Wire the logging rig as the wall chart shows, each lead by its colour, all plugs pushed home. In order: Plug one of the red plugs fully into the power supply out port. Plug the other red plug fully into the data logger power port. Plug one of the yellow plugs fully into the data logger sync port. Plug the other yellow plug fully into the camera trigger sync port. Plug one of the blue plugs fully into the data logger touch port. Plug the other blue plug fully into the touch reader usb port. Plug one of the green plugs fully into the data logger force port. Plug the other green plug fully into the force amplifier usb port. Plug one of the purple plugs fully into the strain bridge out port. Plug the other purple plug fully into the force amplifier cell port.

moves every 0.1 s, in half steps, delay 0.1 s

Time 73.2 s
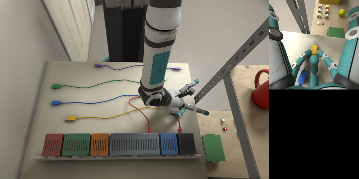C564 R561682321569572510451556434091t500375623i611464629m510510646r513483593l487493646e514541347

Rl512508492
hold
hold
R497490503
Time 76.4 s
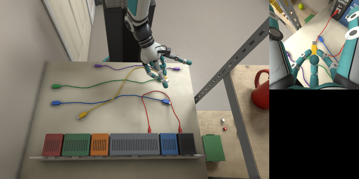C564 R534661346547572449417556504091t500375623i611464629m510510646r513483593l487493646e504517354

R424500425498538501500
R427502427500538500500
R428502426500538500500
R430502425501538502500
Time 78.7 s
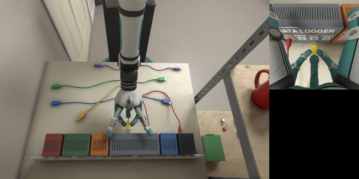C564 R500671297501572430440556557091t500375623i611464629m510510646r513483593l487493646e499525351

R500498487
R498498488
R498496488
R498496488
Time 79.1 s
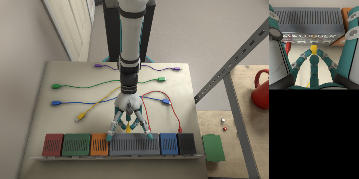C564 R500671293501572430440556557091t500375623i611464629m510510646r513483593l487494646e500525351

R500496485
R500496485
hold
hold
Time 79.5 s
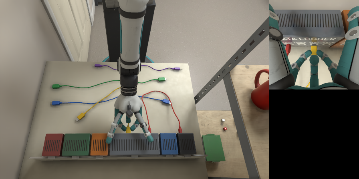C564 R500671292501572431440556557091t500375623i611464629m509512646r513483593l485495646e500525351

hold
hold
R499498498
R499498504
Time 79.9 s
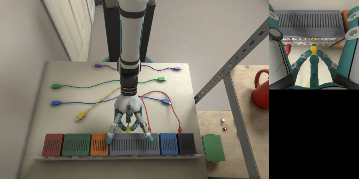C564 R500671292501572431440556557091t500375623i611464629m509512646r513483593l485496646e500525351

hold
R499498503
hold
hold
Rm504506500l497499500
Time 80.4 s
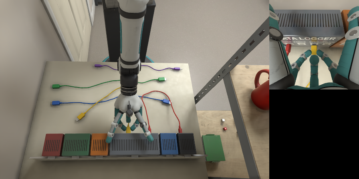C564 R500671292501572430440556557091t500375623i611464629m509511646r513483593l486495646e500525351

Rl495498500
Rm504506500l493498500
Rl495499500
Rm499500500l500501500
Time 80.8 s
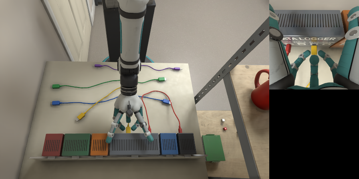C564 R500671292501572430440556557095t500375623i611464629m513517646r513483593l481493646e500525351

Rm498498501
Rl503501501
Rm498498501
hold
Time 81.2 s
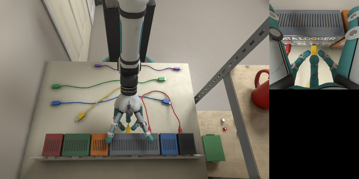C564 R500671292501572430440556557094t500375623i611464629m512516647r513483593l482494647e500525351

hold
R499500511
R500504519
R500506519500502500500
R498504515
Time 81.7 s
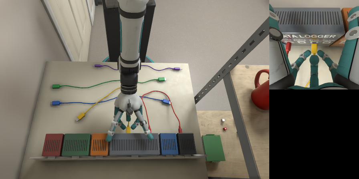C564 R500671294501572430440556557093t500375623i611464629m511515647r513483593l483494647e500525351

R499502511
hold
hold
hold
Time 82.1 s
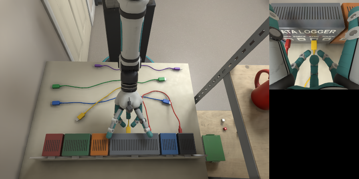C564 R500672296501572430441556557093t500375623i611464629m511515647r513483593l483494647e500526351

Rm495494500l507503500
hold
Rm495493499l508503499
Rm495492497l509503497
Rm496494497l507502497
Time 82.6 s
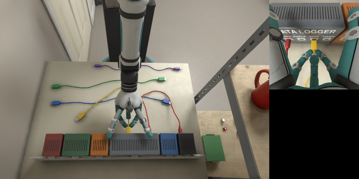C564 R500672296501572430441556557088t500375623i611464629m506509647r513483593l490497647e500526351

Rm494491494l510503495
Rm491488491l514504492
Rm490488490l515505490
hold
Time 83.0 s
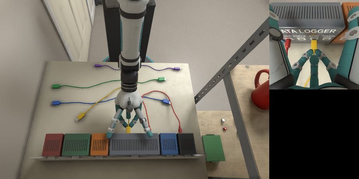C564 R500672296501572431441556558087t500375623i611464629m506507647r513483593l492496647e500526351

Rm488489490l514507490
Rl514508490
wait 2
R499498498
R500498494
R500498487
R498496482
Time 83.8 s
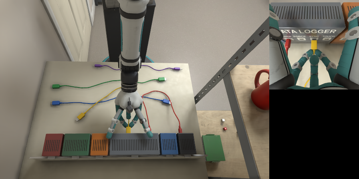C564 R500672296501572431441556558088t500375623i611464629m505508647r513483593l491497647e500526351

R499494477
R499492475m498492496l508500496
R500492475m498486493l513497493
R500492473m500482491l518495490
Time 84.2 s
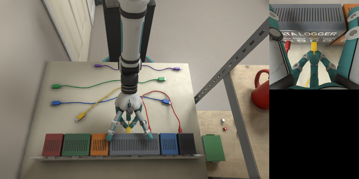C564 R500672294501573431441556558088t500375623i611464629m503510647r513483593l489501647e500526351

R499496477m500481490l518494490
Rm500481490l518494490
R500494485m500481490l518494490
R500492492
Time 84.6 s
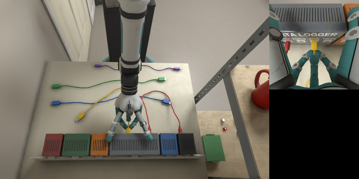C564 R500673294501573432441555559087t500375623i611464629m505508646r513483593l491498646e500526351

R500492492
hold
hold
Rm504506501l493498501
hold
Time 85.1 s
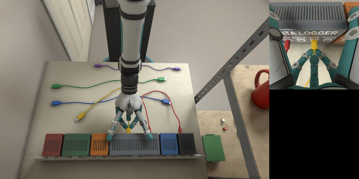C564 R500673295501573432441555559087t500375623i611464629m507505645r513483593l494495645e500526351

Rm505506501l493497501
Rm509503500l495492500
Rm513500500l495491500
Rm514499499l494495500
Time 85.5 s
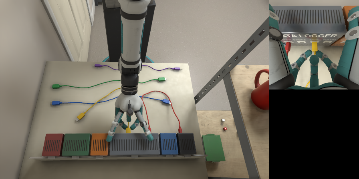C564 R500672293501572431441556558091t500375623i611464629m508513645r513483593l487493645e500526351

Rm510502499l495500500
Rm499504501l497504501
Rm493504502l499504501
Rm492503502
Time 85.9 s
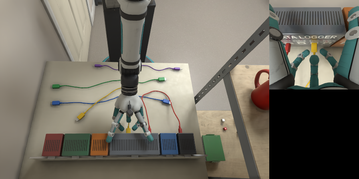C564 R500672293501572430441556557098t500375623i611464629m521514644r513483593l481491645e500526351

hold
Rm497500500l500501500
R499496503
R499490509m499500500
